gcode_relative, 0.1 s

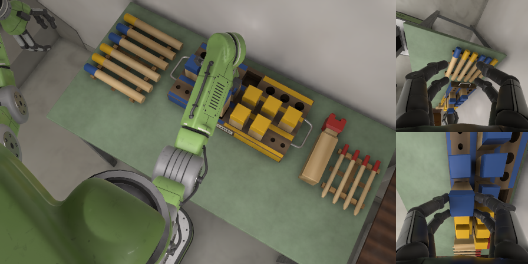R 529 -126 182, 0 0 -100, 100 -3 0, 42, tips 18 -29 146, 18 29 146, -18 29 146, -18 -29 146. L 414 424 228, 24 -28 -93, 93 33 14, 52, tips 19 34 146, 18 -34 146, -18 -34 146, -18 34 146. Base. Camera 110 -306 1199, 26 17 -95, 50 -87 -2

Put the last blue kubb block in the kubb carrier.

T1 G91 G1 X-0.4 Y-0.2 Z-2.3 A0.1 B-0.2 C0.0 S26.8
T2 G91 G1 X0.0 Y0.0 Z0.0 A0.0 B0.0 C0.0 S51.9
